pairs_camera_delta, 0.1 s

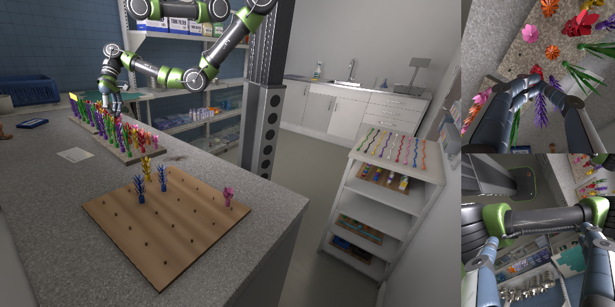R -229 -778 1014, -6 89 45, -91 14 -39, 126, tips 0 -75 146, 12 74 147, -12 74 147. L -496 -171 916, -6 89 44, -17 43 -89, 0, tips 0 4 145, 12 -5 146, -12 -4 147. Base. Camera 1324, 6 -89 -45

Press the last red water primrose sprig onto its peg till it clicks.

R: position x=+0 y=+0 z=+0 | L: position x=+1 y=+12 z=+8 rotation rx=+0.0 ry=+0.1 rz=-0.1 grip=+1 thumb thumb_x=+0 thumb_y=-6 thumb_z=-3 index index_x=+0 index_y=+4 index_z=-2 middle middle_x=+0 middle_y=+5 middle_z=-2 | base forward=+0 left=+0 turn_left=+0.0
